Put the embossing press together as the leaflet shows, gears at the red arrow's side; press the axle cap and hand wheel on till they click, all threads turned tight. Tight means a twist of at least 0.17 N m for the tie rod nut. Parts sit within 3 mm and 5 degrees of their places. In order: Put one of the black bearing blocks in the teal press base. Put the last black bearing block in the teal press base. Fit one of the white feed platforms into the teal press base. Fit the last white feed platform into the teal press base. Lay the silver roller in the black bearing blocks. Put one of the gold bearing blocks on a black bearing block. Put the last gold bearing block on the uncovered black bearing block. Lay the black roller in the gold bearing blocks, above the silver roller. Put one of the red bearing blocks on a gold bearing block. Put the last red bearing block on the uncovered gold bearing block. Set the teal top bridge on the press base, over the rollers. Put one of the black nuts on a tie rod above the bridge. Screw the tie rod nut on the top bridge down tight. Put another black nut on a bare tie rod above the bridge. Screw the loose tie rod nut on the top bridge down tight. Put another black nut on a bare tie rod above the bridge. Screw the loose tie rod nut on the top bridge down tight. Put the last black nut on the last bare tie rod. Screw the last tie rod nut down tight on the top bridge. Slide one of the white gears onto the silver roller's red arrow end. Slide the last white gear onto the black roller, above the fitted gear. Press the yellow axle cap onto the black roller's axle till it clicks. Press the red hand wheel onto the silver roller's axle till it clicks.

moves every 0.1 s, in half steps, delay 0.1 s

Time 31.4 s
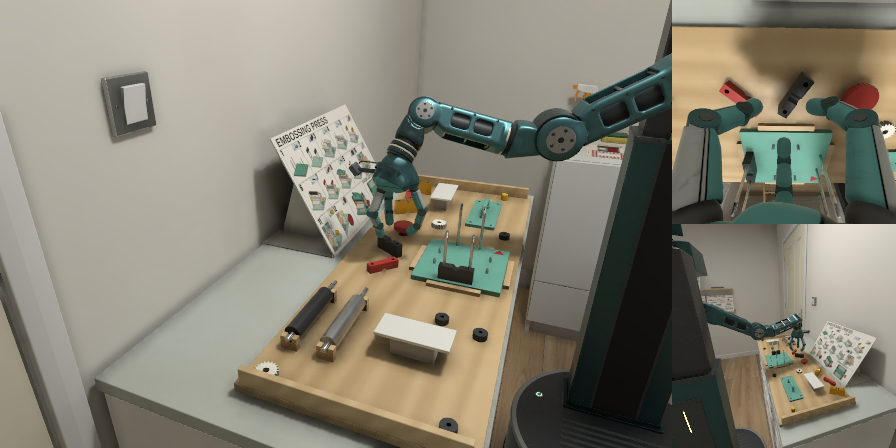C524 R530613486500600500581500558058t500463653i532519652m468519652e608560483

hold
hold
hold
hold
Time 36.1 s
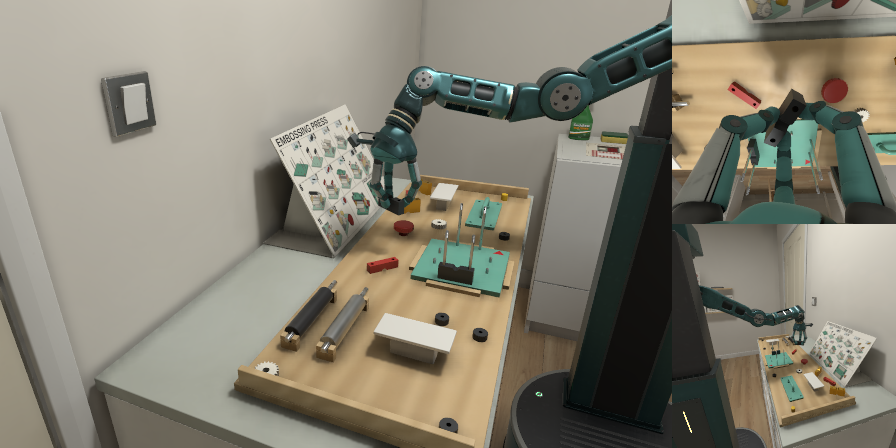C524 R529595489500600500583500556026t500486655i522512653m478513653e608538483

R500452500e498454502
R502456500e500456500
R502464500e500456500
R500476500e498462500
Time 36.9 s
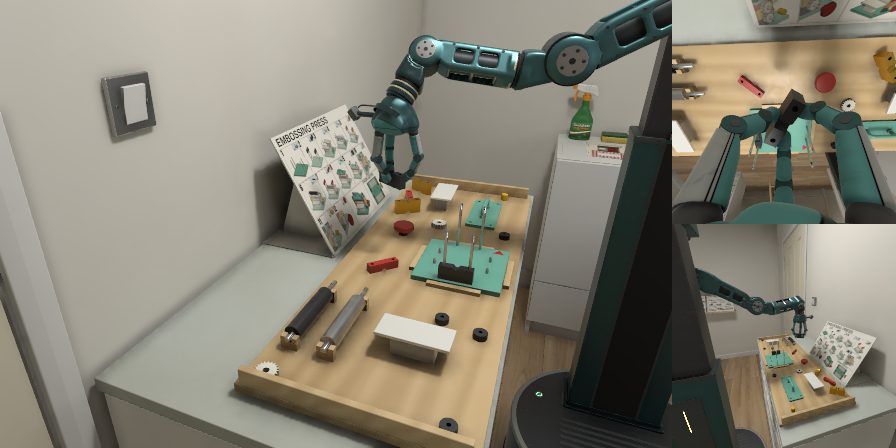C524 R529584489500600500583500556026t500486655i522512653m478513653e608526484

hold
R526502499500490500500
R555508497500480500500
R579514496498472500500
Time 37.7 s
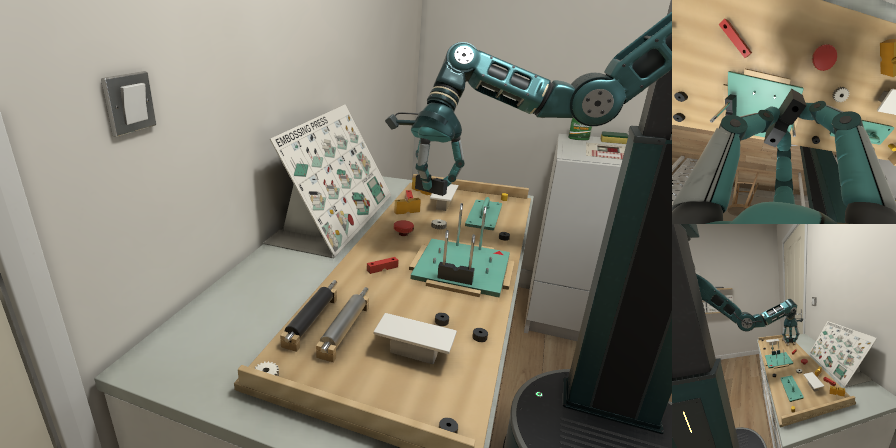C524 R555588488498600500560501580026t500486655i522512653m478513653e628548483

R595520495500466498500
R577520495498472498500
R557518497498480498500
R530510499500488498500
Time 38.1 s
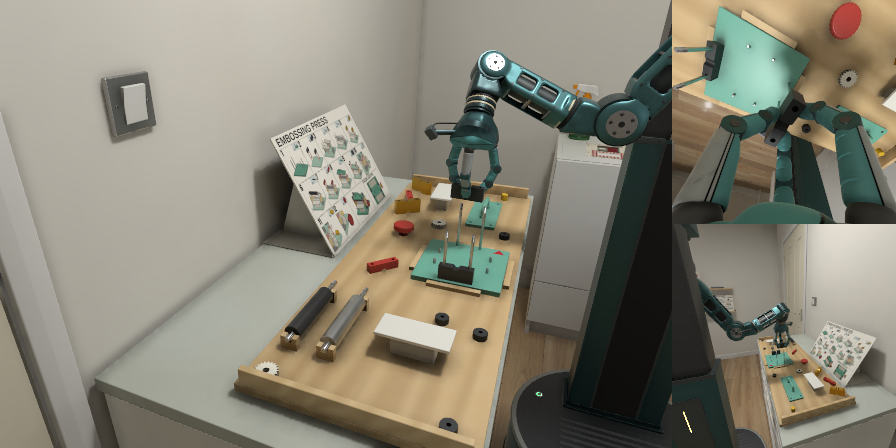C524 R572592487498600499542501591026t500486655i522512653m478513653e640556482

hold
R500500500
hold
R500500500
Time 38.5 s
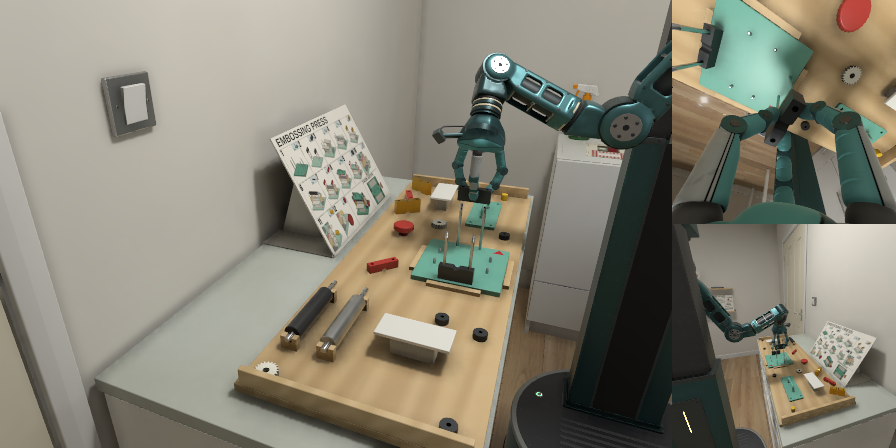C524 R573593487499600500540501592026t500486655i522512653m478513653e640556481

R502506500
R502512502502500498500
R502514502
R500512500
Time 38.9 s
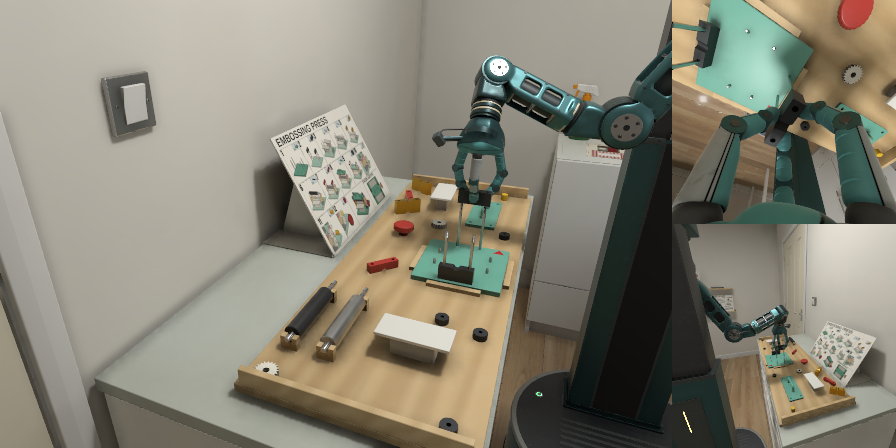C524 R574595487500600501540499591026t500486655i522512653m478513653e640556481

R500512500
R500510500
hold
hold
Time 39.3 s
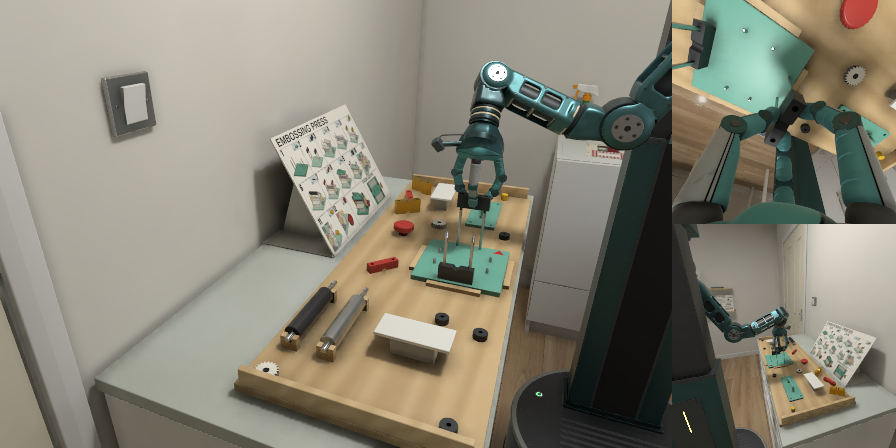C524 R574597487500600501540499591026t500486655i522512653m478513653e641556481

hold
R500520500
R500544500
R500564500
R500576500
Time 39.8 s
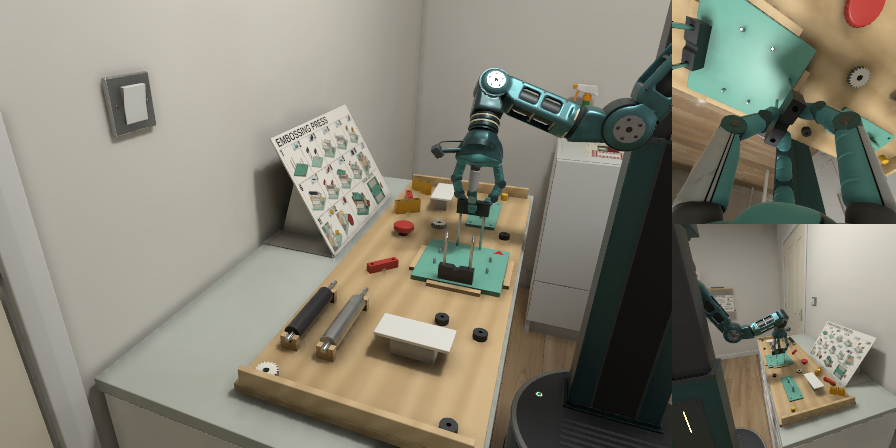C524 R574603487500600500540500591026t500486655i522512653m478513653e642557481

R502576500
R500564500
R500544500
R500526500
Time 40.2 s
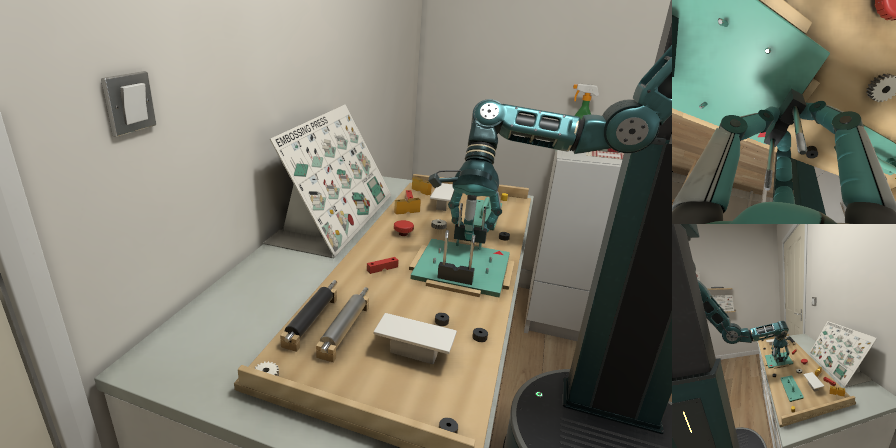C524 R574619487500600500540499591026t500486655i522512653m478513653e642557480

R502512500
hold
hold
Rt500519490i494496497m506496497
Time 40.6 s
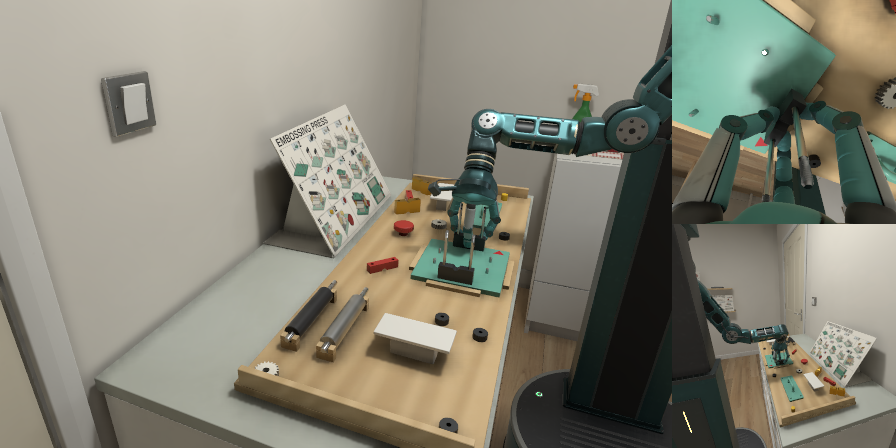C524 R574621487500600501540500591026t500486655i522512653m478513653e643557480

Rt500507497i498499499m502499499
Rt500499500i501500500m499500500
Rt500499500i501501500m499501500
R500502498t500499499i502501500m498501500
Rt500499499i503502500m497502500
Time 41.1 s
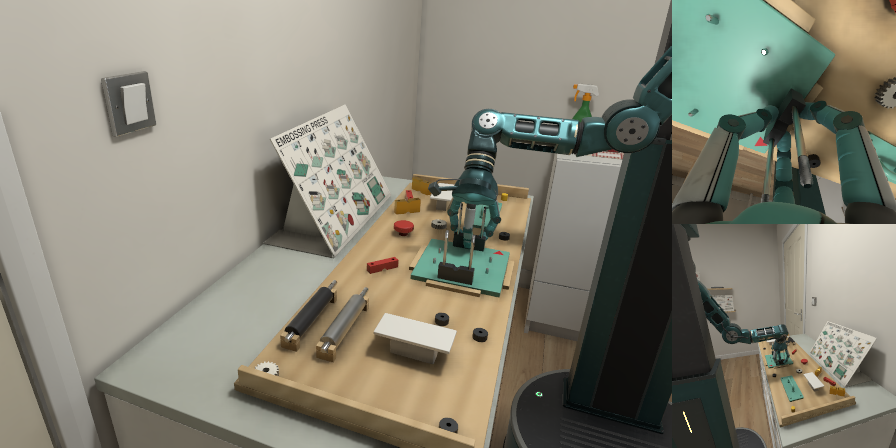C524 R574621488500600501540500591029t500483655i522513653m478513653e643557480

Rt500495499i505503500m494503500
Rt500484498i510506500m489506500
Rt500480498i513507500m487508500
Rt500481499i514508500m486508500
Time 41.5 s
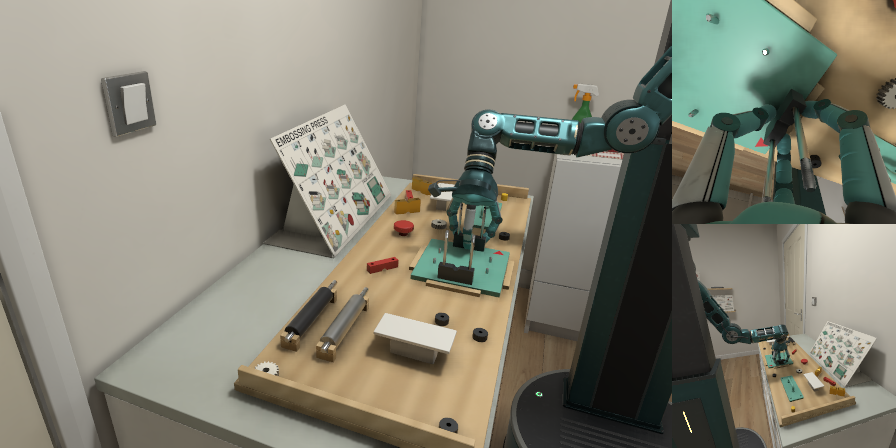C524 R574621487500600501540499591041t500477654i527516653m472516653e643557480

Rt500484500i515508500m486508500
Rt500485500i515509500m485509500
Rt500485500i514508500m486508500
Ri508505499m492505499
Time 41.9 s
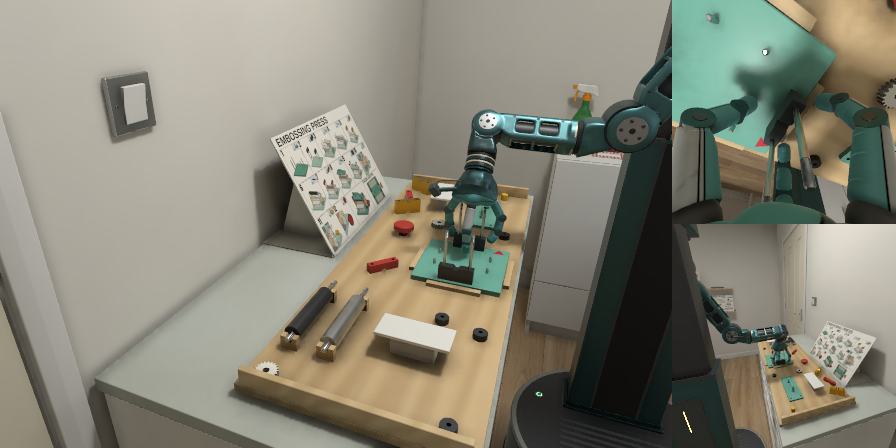C524 R574621487500600501540500591087t500452653i547527653m453527653e643557480

Ri502501499m498501499
Rt500499500i498499500m502499500
Ri497498500m503498500
Ri497498500m504498500
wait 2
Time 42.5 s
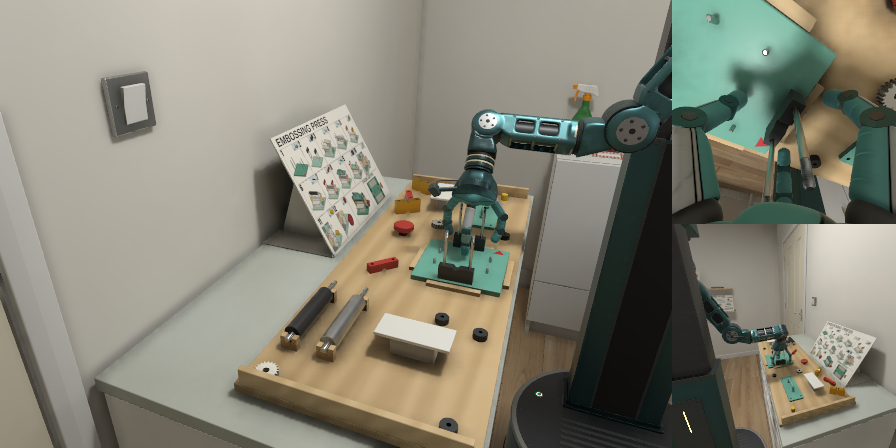C524 R574621487500600501540500591094t500445653i548528652m452528652e643557480

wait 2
R500496500
R500482500
R500464502
R501440510500506500500
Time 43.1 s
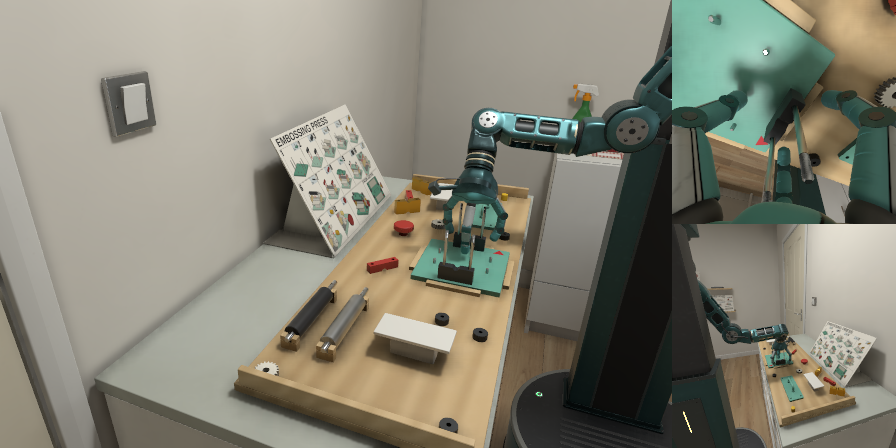C524 R574618487500600501540500591094t500445653i548528652m452528652e643557480

R500418518500512500500
R501410528500520500500
R500414538500526500500
R502440546500530498500
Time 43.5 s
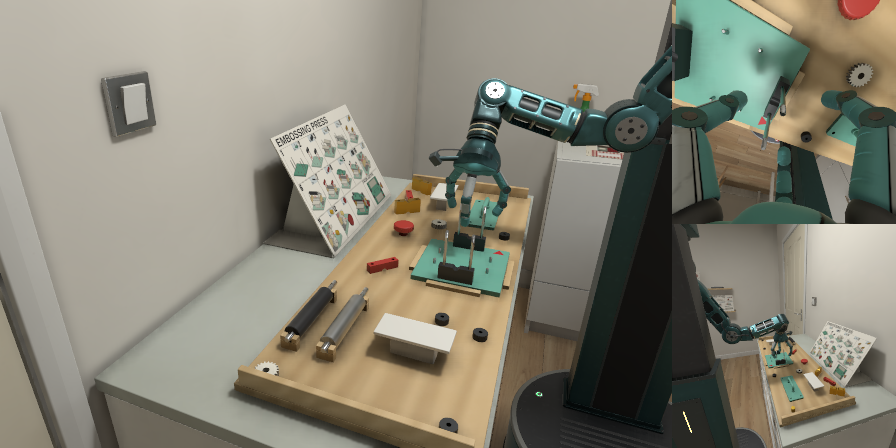C524 R574603491499600501548500588094t500445653i548528652m452528652e643557482

R501466552500534498500
R501488556500536500500
R502502559500536500500
R502510559500538500500
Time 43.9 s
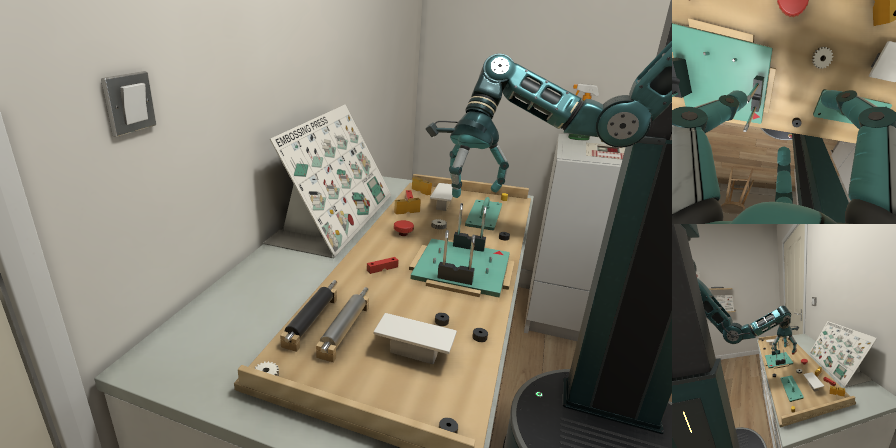C524 R574594504500600500571500570094t500445653i548528652m452528652e643556487

R503514557500538500500
R503518557502538500500
R503518557502536500500
R502518559502536500500
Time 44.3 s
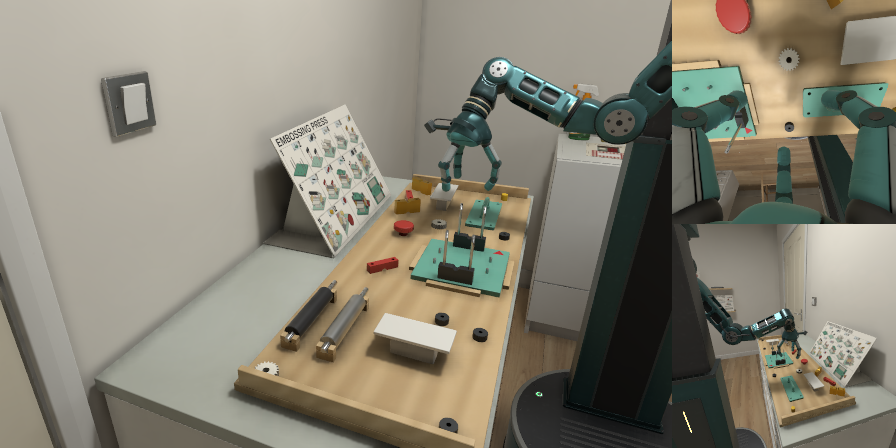C524 R574597515500600500587500550094t500445653i548528652m452528652e644556490

R502518559500538502500
R502518559500538502500
R502518559502538500500
R501518556502538500500
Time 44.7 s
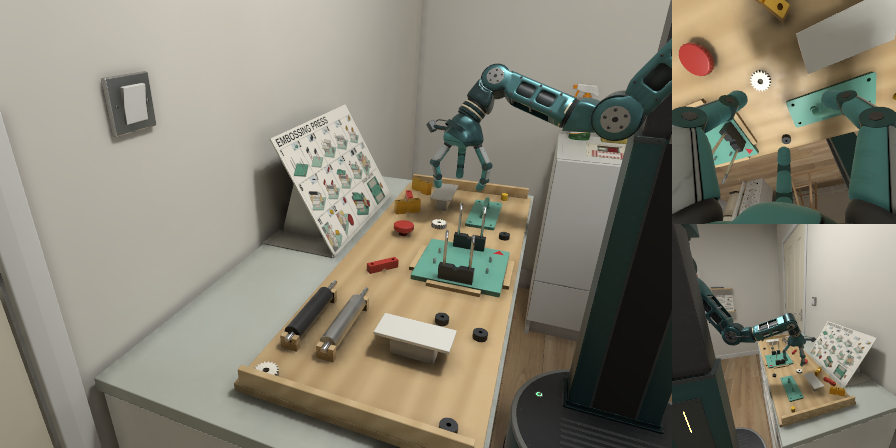C524 R575602530500600499598500520094t500445653i548528652m452528652e644554494

R503518557502536500500
R503518557502536500500
R503518557500538500500
R502516559500538502500
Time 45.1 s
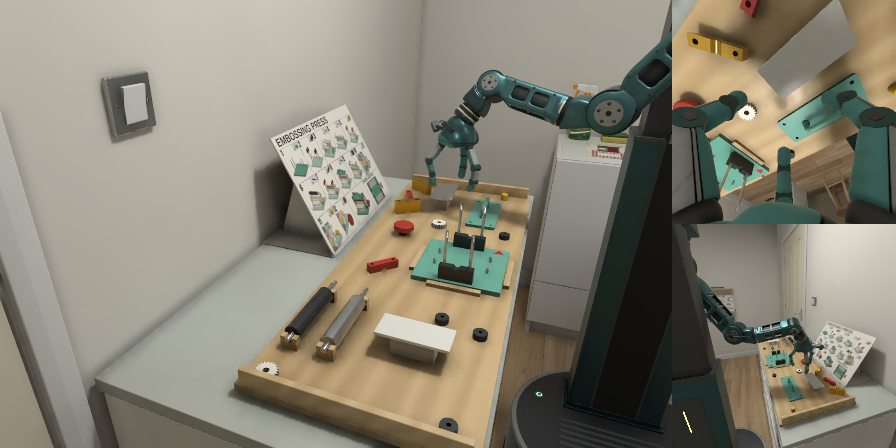C524 R575606542500600500600499491094t500445653i548528652m452528652e643552499

R503516557502536502500
R502514546502530500500
R501512536502524500500
R500506520502514500500
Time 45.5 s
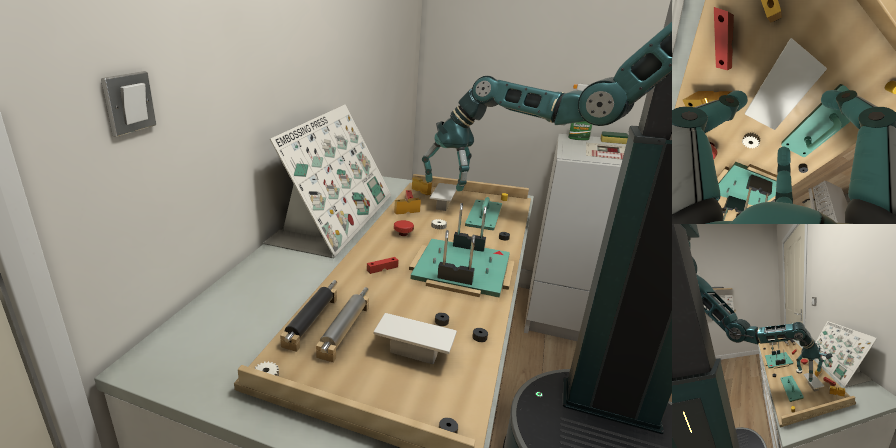C524 R576609554500600499594500466094t500445653i548528652m452528652e640548503

hold
hold
hold
R500500500
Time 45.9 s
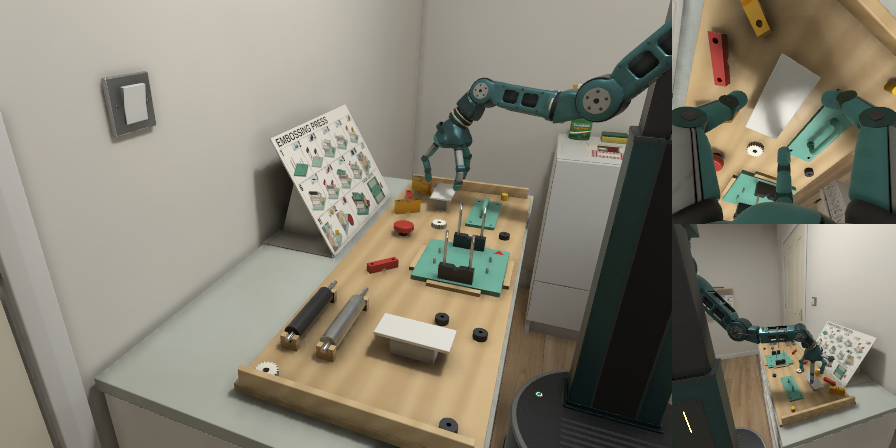C524 R576610555500600500593500462094t500445653i548528652m452528652e640548504

R500506500
R500516500
R502526500
R500530502
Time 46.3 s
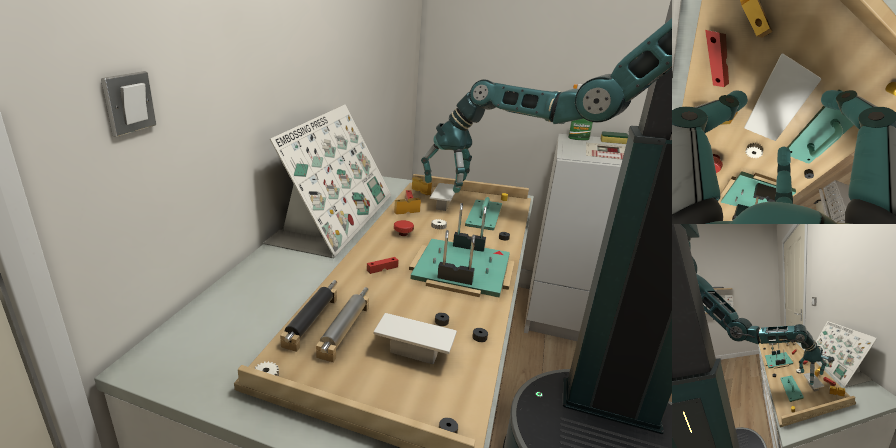C524 R576612555500600500593500462094t500445653i548528652m452528652e640548504

R500528502
R500522500
R502514498
hold
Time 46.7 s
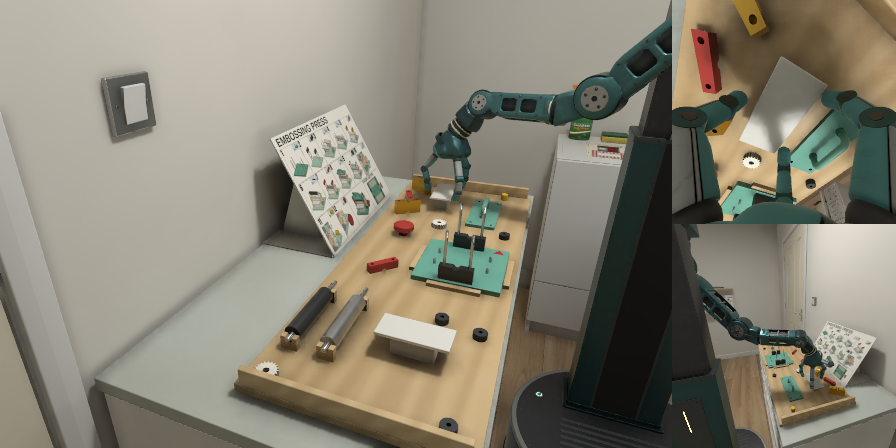C524 R576618556500600500593500462094t500445653i548528652m452528652e639547504

hold
R500500500
hold
hold
Rt500518500i492495500m508496500
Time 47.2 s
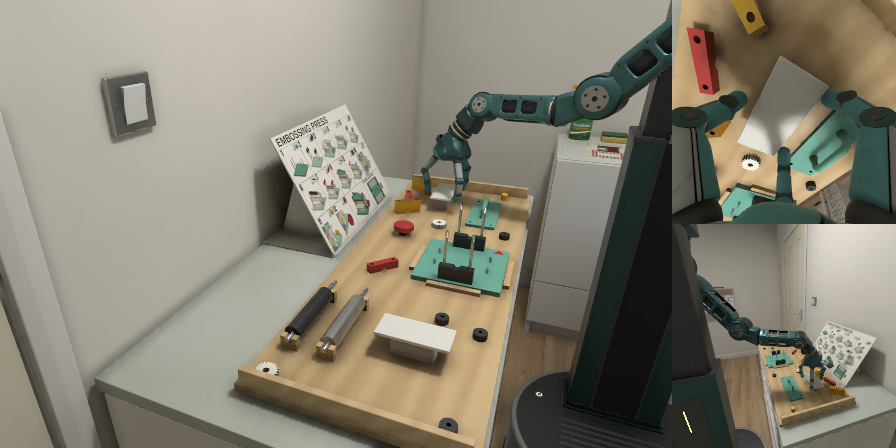C524 R576618555500600500593500462094t500445653i548528652m452528652e639547504

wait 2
Rt500511499i494497500m505497500
Rt500516497i491495500m508495500
Rt500522494i488493499m511493499
Rt500526492i486492499m514492499
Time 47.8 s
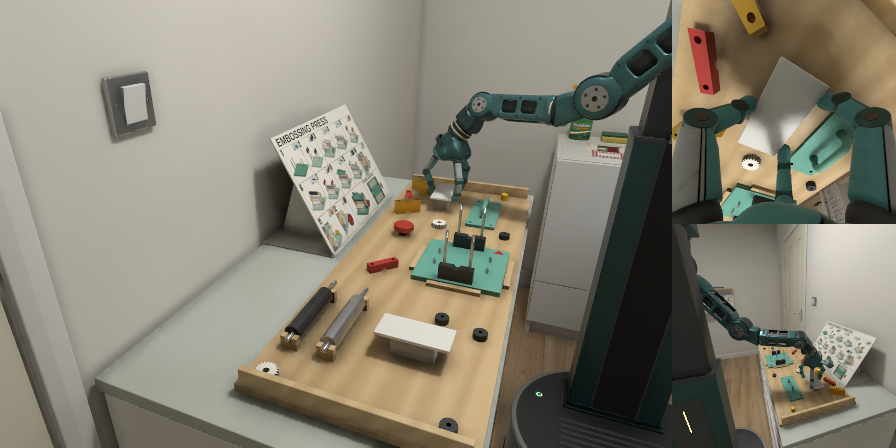C524 R576618556500600500593500462079t500457654i543525653m457525653e639547504

Rt500529491i483490498m516491498
R500500500t500530490i482490497m518490497
hold
hold
R500486500
